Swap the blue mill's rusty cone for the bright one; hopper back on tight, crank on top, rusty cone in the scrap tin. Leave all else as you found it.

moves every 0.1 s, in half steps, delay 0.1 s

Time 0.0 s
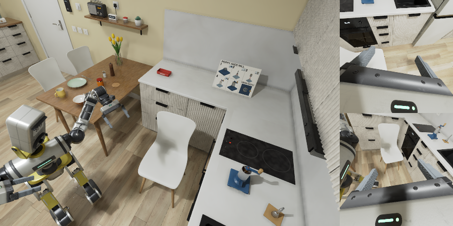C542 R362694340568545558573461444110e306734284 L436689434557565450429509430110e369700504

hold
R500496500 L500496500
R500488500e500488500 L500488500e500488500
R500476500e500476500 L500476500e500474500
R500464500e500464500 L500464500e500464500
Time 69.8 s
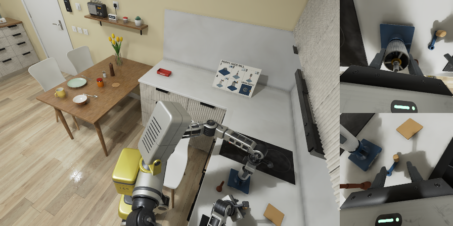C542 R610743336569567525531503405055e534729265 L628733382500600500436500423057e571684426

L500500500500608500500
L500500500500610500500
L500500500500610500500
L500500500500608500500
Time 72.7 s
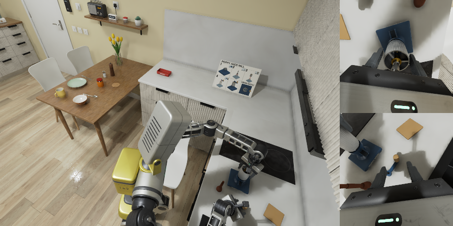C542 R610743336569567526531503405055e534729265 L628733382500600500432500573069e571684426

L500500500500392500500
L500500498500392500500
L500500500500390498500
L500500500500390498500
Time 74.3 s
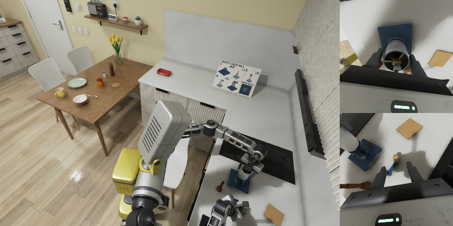C542 R610743336569567525531503405055e534729265 L628734382500600500579500438069e571684426

L500500500500390500500e500494500
L500500500500398500500
L500498500500438500500
L500500500500478500500
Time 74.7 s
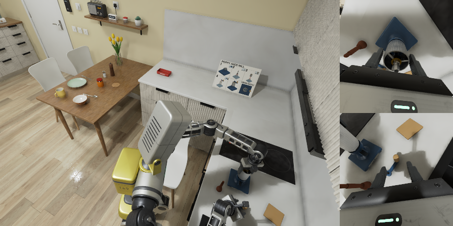C542 R610743336569567526531503405055e534729265 L628734382500600500599500514069e571683426

hold
L498500500500500500483
hold
hold
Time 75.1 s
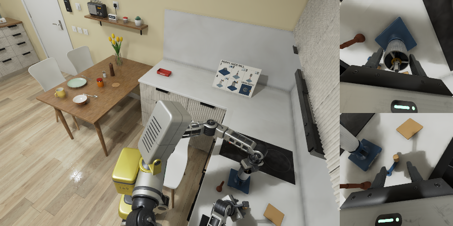C542 R610743336569567525531503405055e534729265 L628734382500600500597500524067e571683426

hold
L500500500500508502500
L500500500500546500493
L500500500500586500504
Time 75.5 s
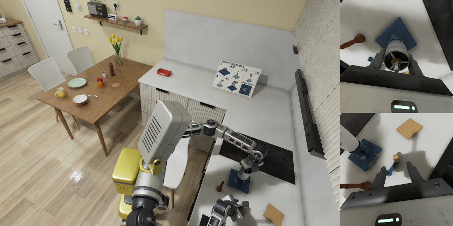C542 R610743336569567525531503405055e534729265 L628734382500600500598500522058e571683426

L500500500500602500500
L500502500500606500500
L500502500500606500500
L500502500500606500500
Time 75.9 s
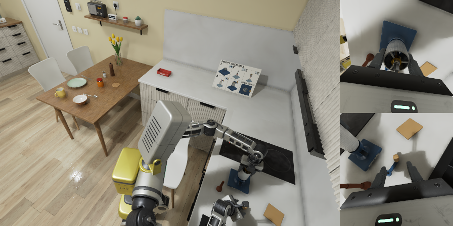C542 R610743336569567525531503405055e534729265 L628734382500600500588500453058e571684426

L500502500500606500500
L500502500500608500500
L500502500500608500500
L500502500500606500500
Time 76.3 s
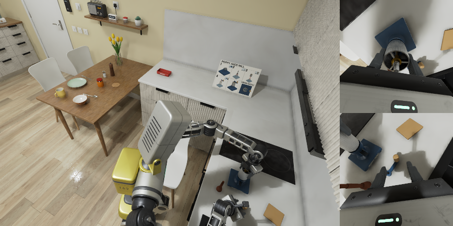C542 R610743336569567525531503405055e534729265 L628734382500600500526500404058e571684426

L500502500500606500500
L500502500500606500500
L500502500500606500500
L500504500500606500500
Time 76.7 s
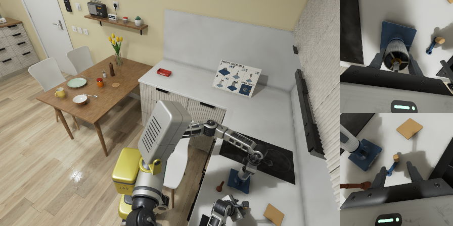C542 R610743336569567525531503405055e534729265 L628734382500600500449500414058e571684426

L500504500500606500500
L500504500500606500500
L500504500500608500500
L500504498500608500500
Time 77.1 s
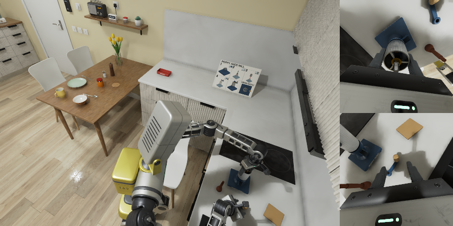C542 R610743336569567525531503405055e534729265 L628734382500600500403500477058e571685426

L500504498500606500500
L500504498500606500500
L500504500500606500500
L500504500500606500500
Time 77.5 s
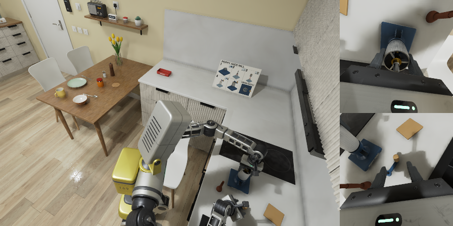C542 R610743336569567525531503405055e534729265 L628734382500600500411500546058e571685426

L500504500500606500500
L498504500500604500500
L498504500500590500500
L498504500500572500500
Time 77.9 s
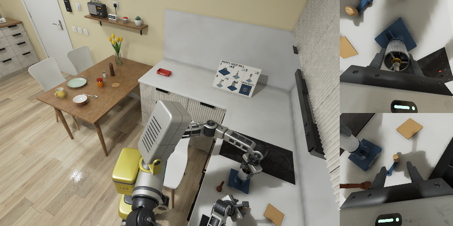C542 R610743336569567525531503405055e534729265 L628734382500600500481500598058e571685426

L498504500500560500500
L498504500500550500500
L500504500500540500500
L500504500500532500500
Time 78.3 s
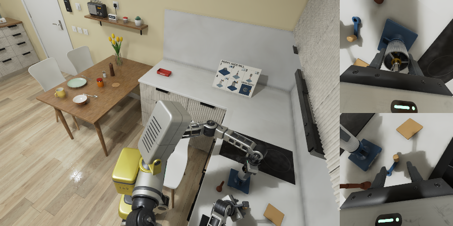C542 R610743336569567525531503405055e534729265 L628734382500600500523500597057e571685427

L500502500500520500500
L500502500
hold
hold
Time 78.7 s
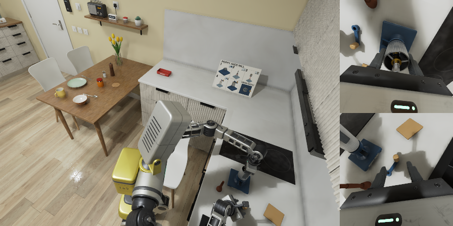C542 R610743336569567525531503405055e534729265 L628735382500600500539500592057e571685427

L500502500500504500522
hold
hold
hold
L500492500
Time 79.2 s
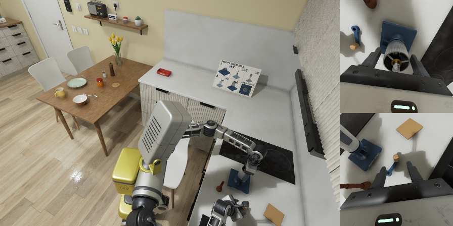C542 R610743336569567525531503405055e534729265 L628735382500600500540500592079e571685427

L500478500
L500454500
L500428500
L498420502500490500506
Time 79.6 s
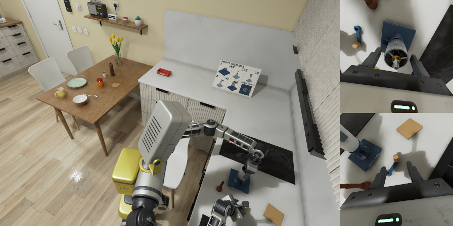C542 R610743336569567525531503405055e534729265 L628730382500600500541500591079e571683426

L495428508500474500500
L487446517498454498517
L482468528496428496500
L479484534494412497510
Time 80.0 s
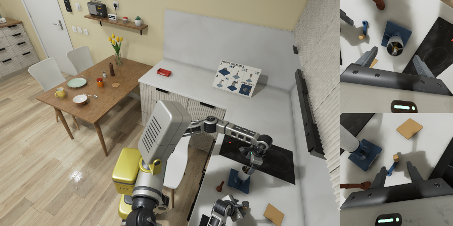C542 R610743336569567526531504405055e534729265 L626714384501600499522501598098e570676427

L479492534490404495500e479496564
L481494532485402491500
L481494534479404488500
R504504504 L483490534475406484500
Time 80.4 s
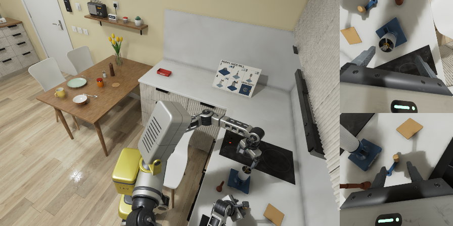C542 R610743336569567526531504405055e534729265 L622712391508599495454509588108e565675441

R512512505 L483492534471406484500
R523524508 L483492532465406485500
R535536513500502500500 L483492532461408487500
R542540517 L483492532455412490500
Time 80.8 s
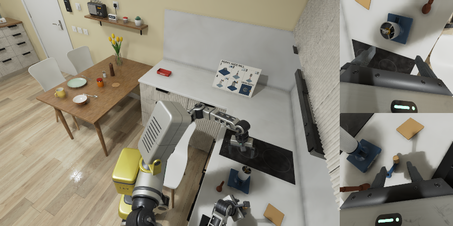C542 R613746337569567525531503405055e535729267 L618710398528595485411532533108e556678458

R537536515 L483490532451414492500
R531530511 L483490534447416494500
R529526510 L483490532441418495500e436516551
R523522508 L483490532440424497500e432510548
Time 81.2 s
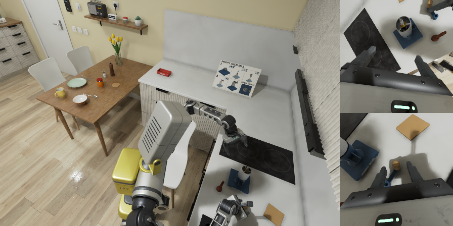C542 R621754340569567525531504405055e537731273 L614708406548585477416536460108e544682471

R514514505 L483490532440430499500e433514542
R508508501 L486490525448442498500
L490492519462458499500
R500500500500500500460 L495496510478476500500
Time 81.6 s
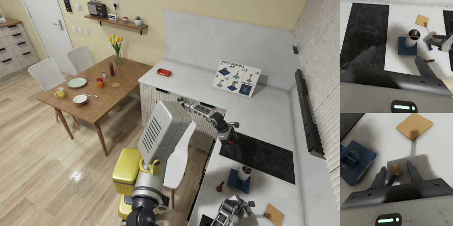C542 R625757342570567525531503405055e538732276 L610705412563572472451509413108e530685480

R500500500500500500460 L498500504
R500502500500500500460 L500500500498498500500
R500502500500500500475 L500500500
hold
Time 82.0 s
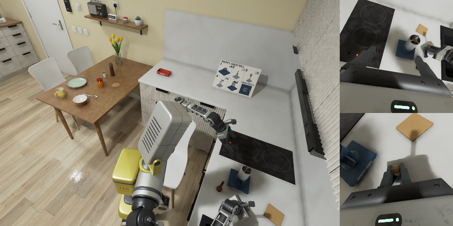C542 R625757342570567525531503405021e538732276 L610705414566569472461500408108e527686481

hold
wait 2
R500490500
R500478500
R502452502
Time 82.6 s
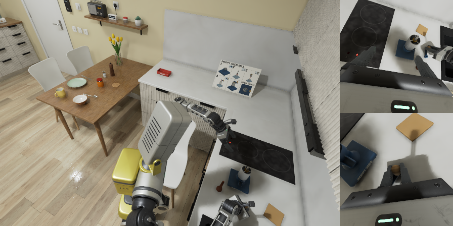C542 R625757342569567525531503405020e538732276 L610705414566569472461500408108e527686481

R502430506 L500500500
R505410510
R507400513
R509394515
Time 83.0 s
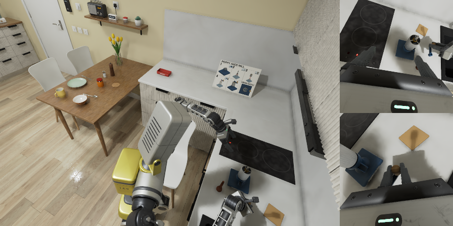C542 R626743343570567525531503405020e542726276 L610705414566569472461500408108e527686481

R509394515
R510396519
R512404525500496500500
R519424541500488498500
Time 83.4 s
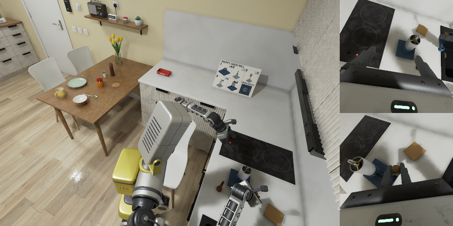C542 R628720346570567525531503405020e550714281 L610705413566569472461500408108e527686481

R529450560500480496500
R539476579500472496500
R544492593500466496500
R544500597500464496500
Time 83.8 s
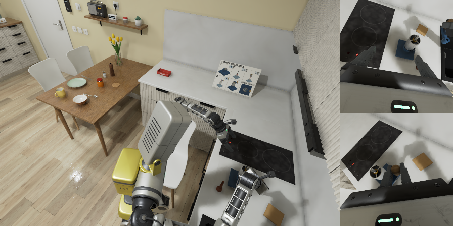C542 R634708359566567535544503410020e555704291 L610705413566569472461500408108e527686481

R542502595500466496500
R537504583501470494500
R532508568501474494500
R522512542500482496500
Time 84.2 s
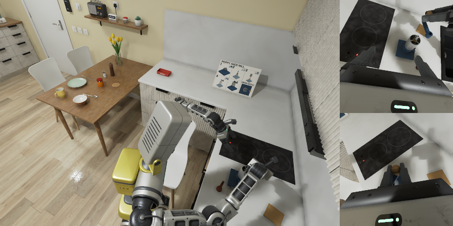C542 R643708379557565550566501425020e557696310 L610705414566569472461500408108e527686481

R510512519
R504508506
R502504500500500500500
hold
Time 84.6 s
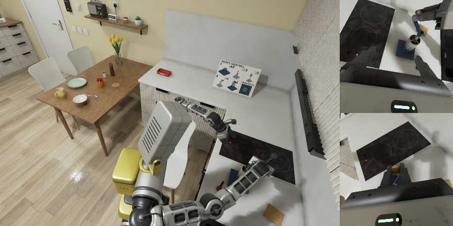C542 R646710385554564555571500430020e556691319 L610705413566569472461500408108e527686481

hold
R498502498
hold
R500506498500502500500
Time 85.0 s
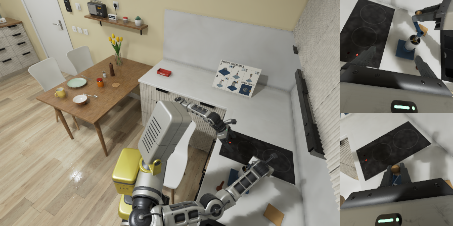C542 R645711385554564555572500430020e556692319 L610705414566569472461500408108e527686481

R500510500
R500512500500502498500
R500510500
R500512498
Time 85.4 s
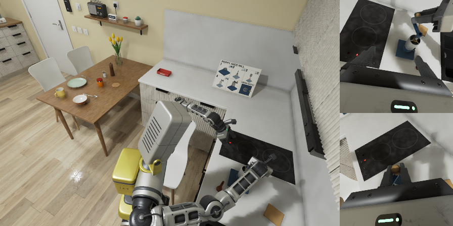C542 R645713385555564554571499429020e556694318 L610705414566569472461500408108e527686481

R498514500
R498516500
R500514500
R500510500
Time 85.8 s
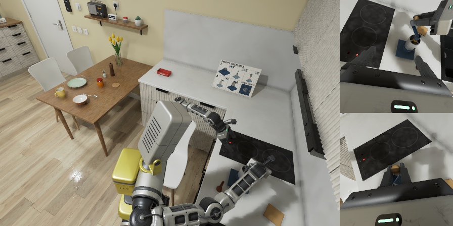C542 R645716385555564554571499429020e556696317 L610705414566569472461500408108e527686481

R500506500
hold
hold
R500502500500500500534
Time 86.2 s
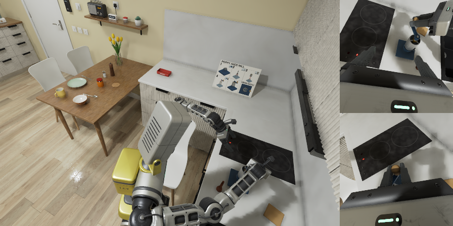C542 R645717385555564554571499429020e556697317 L610705414566569472461500408108e527686481

hold
hold
hold
hold
R496494494
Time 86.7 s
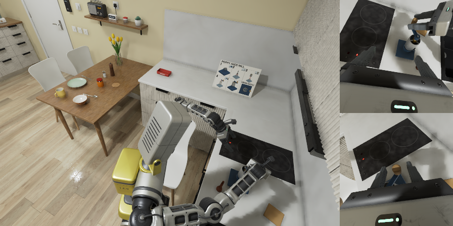C542 R645717385555564554571499429054e556697317 L610705414566569472461500408108e527686481

R489486487
R476472476
R463462469
R449464462
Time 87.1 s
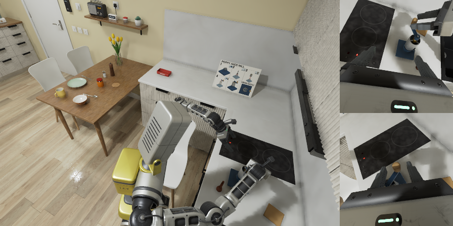C542 R643714382555564554570499429054e556699311 L610705414566569472461500408108e527686481

R434474459
R421496462e488544429
R409514467e480554433
R403524472
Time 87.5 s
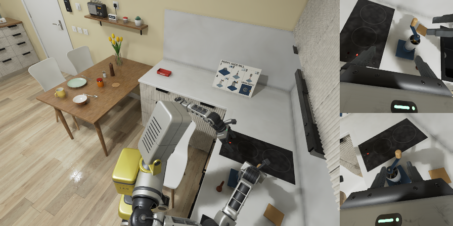C542 R629708374555564554570499429054e556705295 L610705413566569472461500408108e527686481

R401528472
R403536474500500500500
R408542476502502500497
R414550475504506498500
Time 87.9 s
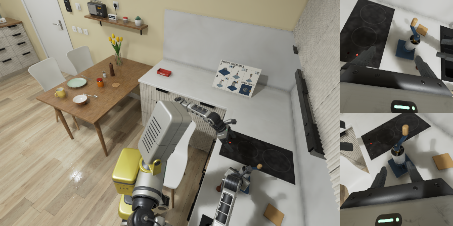C542 R608714367556563554570499429054e549716282 L610705414566569472461500408108e527686481

R420558477506510496497
R424562478508512495500
R432558482508510495500
R449544486504508496500
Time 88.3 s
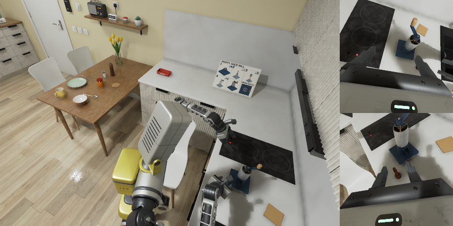C542 R590726362562559552565500424050e539729272 L610705414566569472461500408108e527686481

R467528491502506496500
R486514497
R496506498
hold
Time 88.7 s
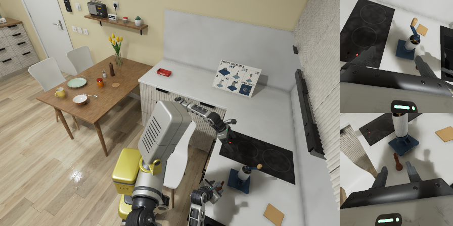C542 R582733360566556551562500421050e531735269 L610705414566569472461500408108e527686481

hold
R508510505
R517520513
R526534522
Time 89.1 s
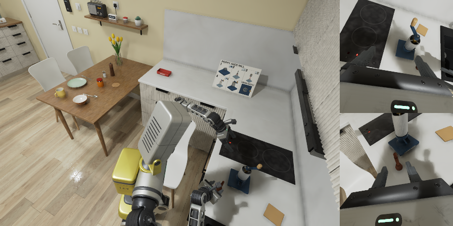C542 R582734360565556551562500421050e531735269 L610705414566569472461500408108e527686481

R535542529
R537542529
R534536527
R530528522
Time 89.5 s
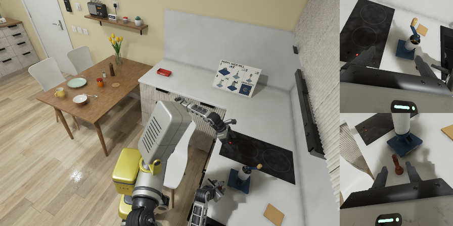C542 R589742366565556551562500421050e532738274 L610705414566569472461500408108e527686481

R524522520
R517516515
R511510509
R506504503
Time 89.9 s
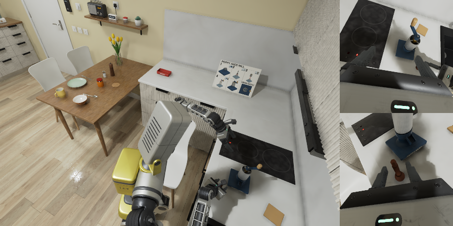C542 R595748370565556551562500421050e533739279 L610705414566569472461500408108e527686481

hold
R500500500
R500500500500500500460
R500500500500500500460
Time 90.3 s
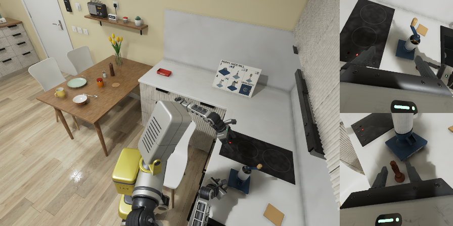C542 R595748371565556551562500421050e533739279 L610705414566569472461500408108e527686481

R500500500500500500471
hold
hold
hold
R500490500
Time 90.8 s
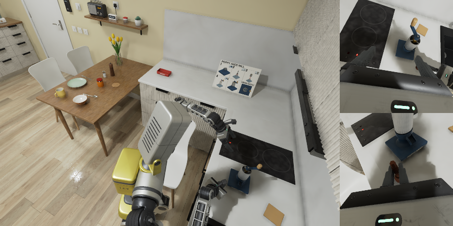C542 R595748371565556551562500421013e533739279 L610705414566569472461500408108e527686481

R500478500
R500458498
R500446494
R504442478500506500500
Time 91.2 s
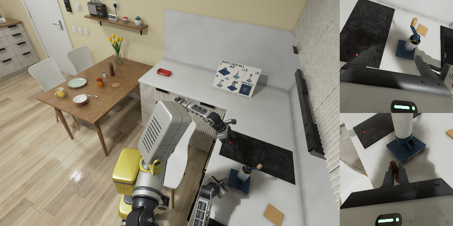C542 R595742370565556551562500421013e535738279 L610705414566569472461500408108e527686481

R506446457500510500500
R510454433500514500500
R513460417502520500500
R514464408500522500500
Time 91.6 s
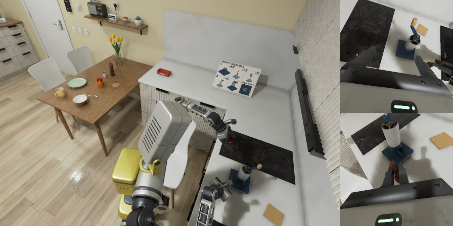C542 R597731359569556545555500416013e537733275 L610705414566569472461500408108e527686481

R514466406500520498500
R514466408500520498500
R513468417500520500500
R509474437500514500500
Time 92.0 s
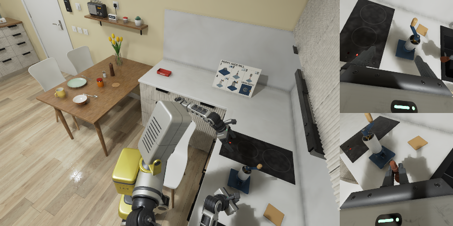C542 R600724339576556534541500409013e533730264 L610705413566569472461500408108e527686481

R505484459500510500500
R502492482
hold
hold
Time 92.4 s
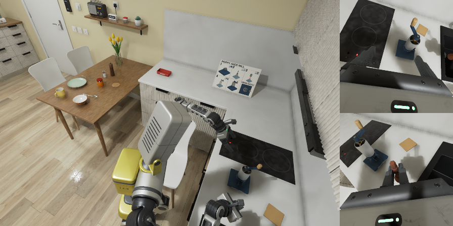C542 R601721331578556529535500406013e531727260 L610705414566569472461500408108e527686481

R500498500
hold
B496500500
B489500500
B481500500
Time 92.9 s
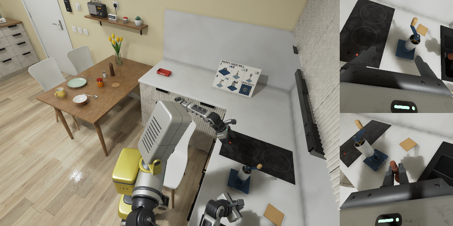C542 R601721331578556529535500406013e530727260 L609705414566569472461500408108e526686481

B474500500
B467500500
B460500500
B454500500
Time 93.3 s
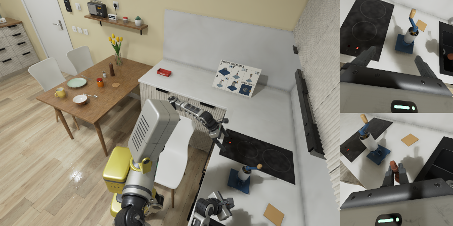C542 R588721333578556529535500406013e520727261 L597705415566569472461500408108e516686483

B448500500
B443500500
B439500500
B436500499
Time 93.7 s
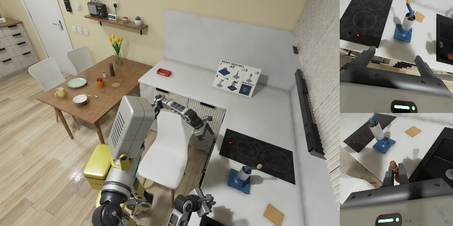C542 R565721336578556529535500406013e498727264 L573705418566569472461500408108e494686486

B433500499
B431500500
B429500500
B429500500
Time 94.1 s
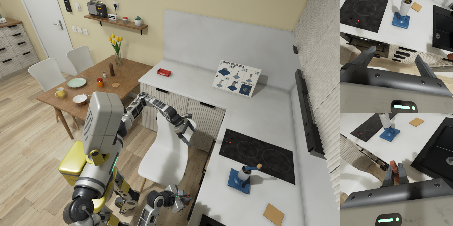C542 R535721340578556529535500406013e468727268 L543705422566569472461500408108e465686490

B430500500
B432500500
B434500500
B437500500
